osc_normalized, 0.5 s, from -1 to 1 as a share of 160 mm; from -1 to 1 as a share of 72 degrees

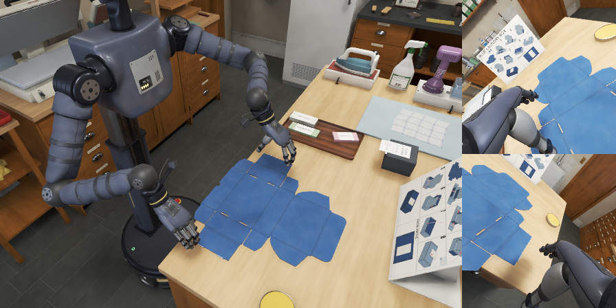R 446 -292 984, -8 0 -100, 100 0 -8, 96, tips 15 -12 123, 21 106 124, 4 106 125, -13 107 122, -28 104 102. L 575 86 1053, -8 0 -100, -100 0 8, 96, tips 15 12 123, 21 -106 124, 4 -106 125, -13 -107 122, -28 -104 102. Base. Camera 870 -669 1799, -39 62 -68, 85 52 -1

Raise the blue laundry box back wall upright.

[0.437, 0.285, -0.192, -0.001, 0.028, 0.000, -1.00, 0.000, 0.000, 0.000, 0.000, 0.000, 0.000, 0.000, 0.000, 0.000, 0.000, 0.000, 0.000, 0.000, 0.000, 0.000, -0.068, 0.489, -0.467, 0.000, 0.029, -0.004, -1.00, 0.000, 0.000, 0.000, 0.000, 0.000, 0.000, 0.000, 0.000, 0.000, 0.000, 0.000, 0.000, 0.000, 0.000, 0.000, 0.000, 0.000, 0.000]
